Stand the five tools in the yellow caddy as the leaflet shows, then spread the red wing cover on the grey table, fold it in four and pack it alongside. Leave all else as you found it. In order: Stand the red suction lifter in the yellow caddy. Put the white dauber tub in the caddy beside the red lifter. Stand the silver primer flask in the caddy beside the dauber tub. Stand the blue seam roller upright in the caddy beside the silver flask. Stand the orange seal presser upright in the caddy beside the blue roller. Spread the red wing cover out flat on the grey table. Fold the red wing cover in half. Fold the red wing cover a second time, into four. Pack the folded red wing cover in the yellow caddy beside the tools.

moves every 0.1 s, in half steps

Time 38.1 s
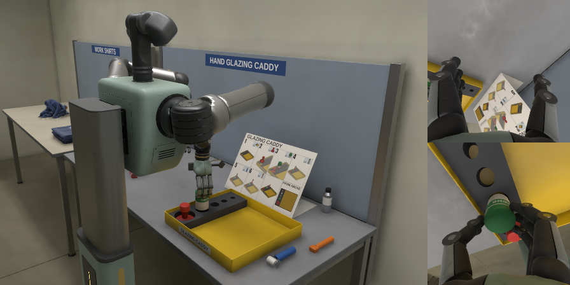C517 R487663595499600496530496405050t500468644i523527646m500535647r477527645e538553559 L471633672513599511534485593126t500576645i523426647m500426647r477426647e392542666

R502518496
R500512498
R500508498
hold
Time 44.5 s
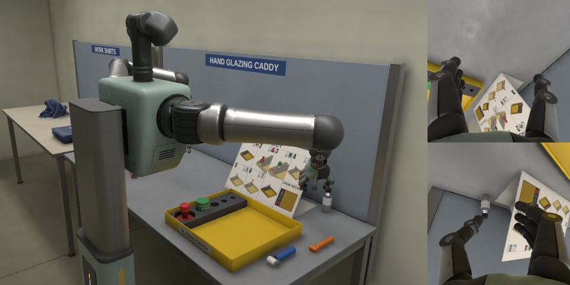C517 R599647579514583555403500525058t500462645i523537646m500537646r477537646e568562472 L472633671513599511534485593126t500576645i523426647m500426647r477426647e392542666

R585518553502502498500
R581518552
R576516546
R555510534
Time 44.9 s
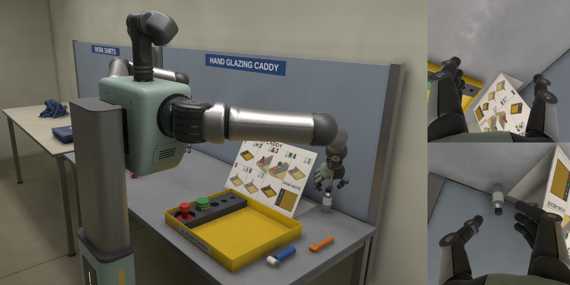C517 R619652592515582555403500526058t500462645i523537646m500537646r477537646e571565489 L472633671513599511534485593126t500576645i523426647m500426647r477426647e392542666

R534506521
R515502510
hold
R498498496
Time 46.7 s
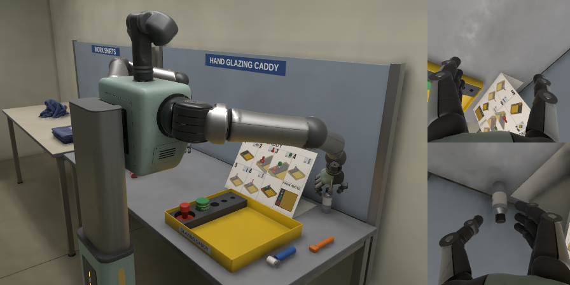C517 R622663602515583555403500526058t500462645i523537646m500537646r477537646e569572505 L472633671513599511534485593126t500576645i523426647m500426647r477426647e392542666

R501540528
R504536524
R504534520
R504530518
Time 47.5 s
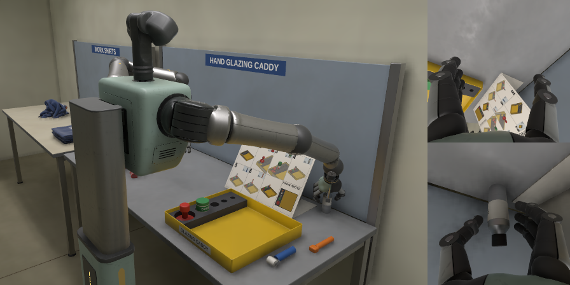C517 R623674610515582555403500526058t500462645i523537646m500537646r477537646e563582521 L472633672513599511534485593126t500576645i523426647m500426647r477426647e392542666

hold
hold
hold
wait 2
R496496496t500503500i500497500m500497500r500497500
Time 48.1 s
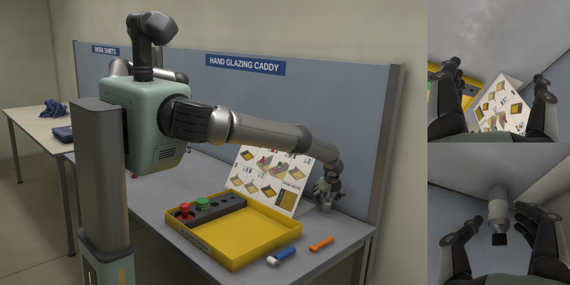C517 R624674610515582555403500526057t500462645i523537646m500537646r477537646e563582521 L472633671513599511534485593126t500576645i523426647m500426647r477426647e392542666

Rt500507500i500493500m500493500r500493500
R498498496t500510500i500490500m500490500r500490500
Rt500512500i500488500m500488500r500488500
Rt500512500i500488500m500488500r500488500
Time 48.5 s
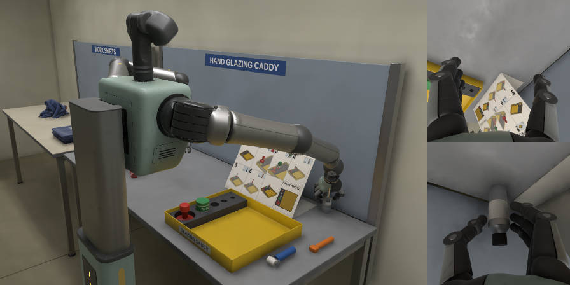C517 R624674610515582555403500526038t500471645i523526647m500527646r477526646e563582520 L472633671513599511534485593126t500576645i523426647m500426647r477426647e392542666

Rt500511500i500488500m500488500r500488500
Rt500503500i500501500m500500499r500501500
Rt500509497i500499499m500495498r500499499
Rt500519492i500494497m500489496r500495497
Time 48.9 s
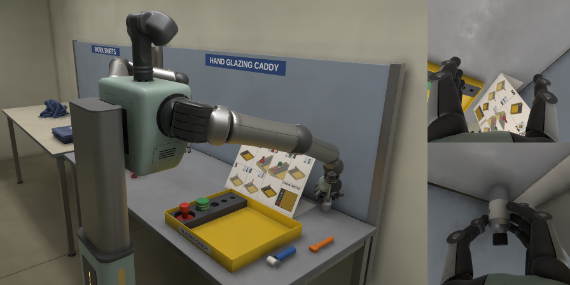C517 R624674610515582555403500526033t500475645i523522646m500526647r477522646e563582520 L472633671513599511534485593126t500576645i523426647m500426647r477426647e392542666

Rt500525489i500488496m500484495r500489496
Rm500483495
Rt500523491i500486496m500478494r500492498
hold
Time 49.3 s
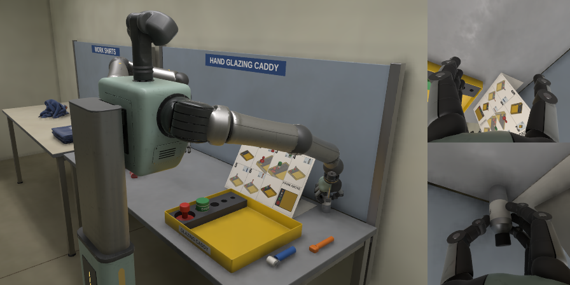C517 R624674610515582555403500526031t500478643i523521646m500527647r477516644e563582520 L472633671513599511534485593126t500576645i523426647m500426647r477426647e392542666

hold
R497488486m500478493 L500496498
R495476473 L502496496502502500500
R490460455
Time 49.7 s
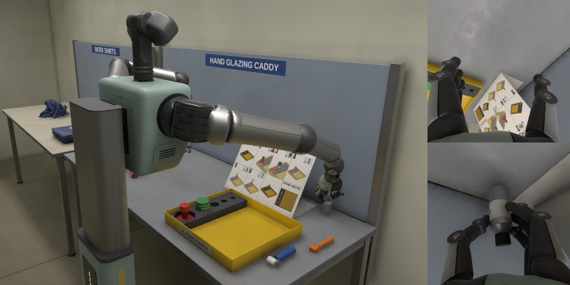C517 R623672608515582555403500526031t500478643i523520646m500527647r477515644e565579516 L472633672513598511535485593126t500576645i523426647m500426647r477426647e392542666

R478450440e528456416 L498496496
R460446432e522454400
R442452432e514462401
R430458437e507470410
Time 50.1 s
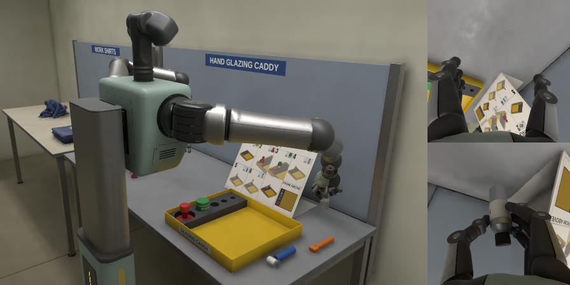C517 R614661592515582555403501526031t500478643i523520646m500526647r477515644e570570493 L472632671513598511535484592126t500576645i523426647m500426647r477426647e392542666

R423464442498496500500
R417466450496490500500
R412464455492484499500
R411464463490478497500
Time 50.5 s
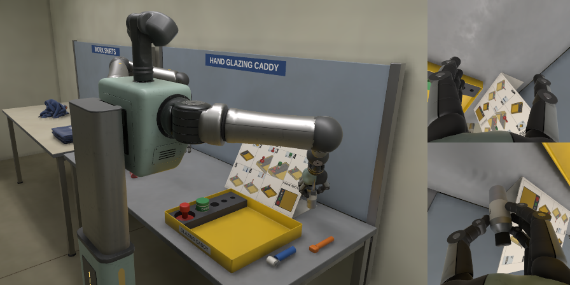C517 R598654582513584553402502520031t500478643i523520646m500527647r477515644e569564476 L472632671513598511535485592126t500576645i523426647m500426647r477426647e392542666

R408468471488474497500
R409474485486466497500r500496499e500472502 Le508500501
R411480503484458496500
R411488521482448496500
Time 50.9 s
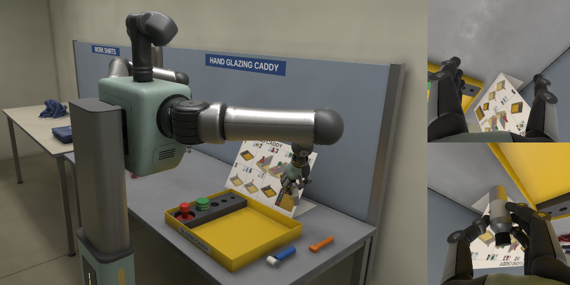C517 R576648579502589545401507490031t500478643i523520646m500527647r477515645e569559474 L472632671513598512535484592126t500576645i523426647m500426647r477426647e392542666

R412494536482440498500
R414494542482438498500
R414494542482438498500m500477492
R414496540484438498500e495474610
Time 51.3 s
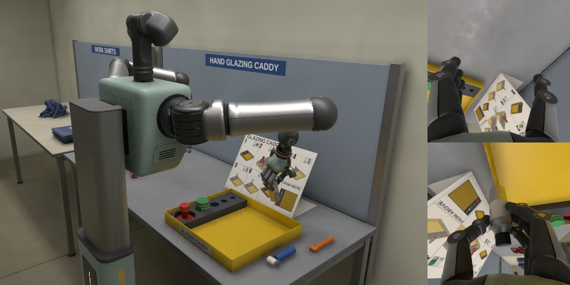C517 R557648587485594529417504445031t500478643i523520646m500527647r477515645e570554492 L472632671513598511535485592126t500576645i523426647m500426647r477426647e392542666

R414496540486438503500e489478609
R414496540491438507500e484486601
R414496538497438512500e479492592
R416496538499438514500
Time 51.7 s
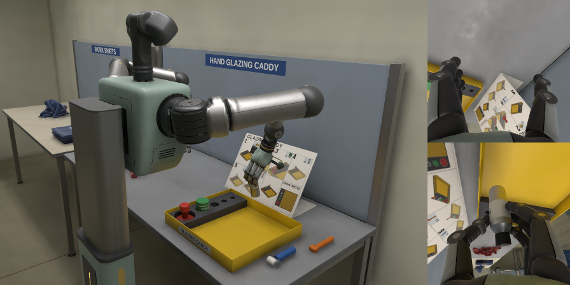C517 R540648595471595515446497416031t500478643i523520646m500527647r477515645e567550514 L472632672513598511535485592126t500576645i523426647m500426647r477426647e392542666

R414498538499438514500
R412500538500438516500
R414502534500440516500
R413512528502444516500
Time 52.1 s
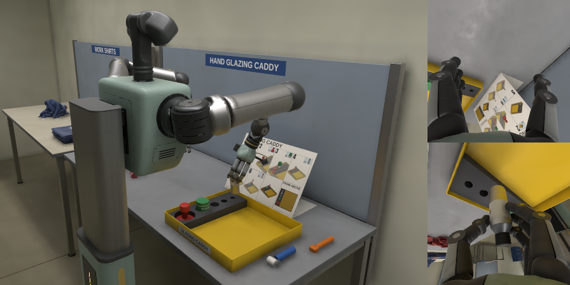C517 R521648603457590497492493401031t500478643i523520646m500527647r477515645e559550535 L472632672513598511535485592126t500576645i523426647m500426647r477426647e392542666

R414524520504450518500
R417536508506456519500
R425538503506464517500
R444532501505474513500
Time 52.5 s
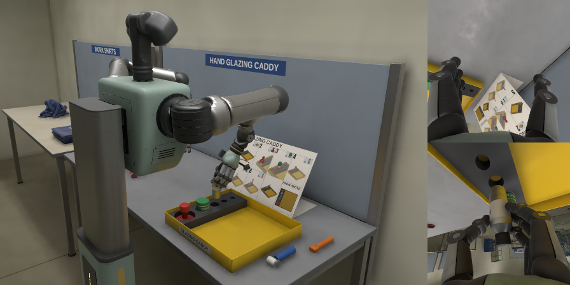C517 R501656606448583482529498404031t500478643i523520646m500527647r477515645e549556549 L472632672513598511535485592126t500576645i523426647m500426647r477426647e392542666

R464518498503484508500
R484508496504492504500
R496500498
R500498496500500500500
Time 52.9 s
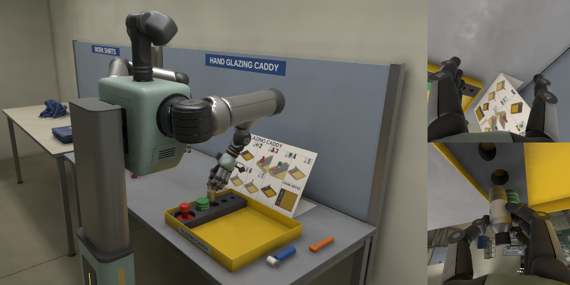C517 R498658606446582481534500406031t500478643i523520646m500527647r477515645e547558552 L472632672513598511535485592126t500576645i523426647m500426647r477426647e392542666

hold
hold
hold
L499496494
hold
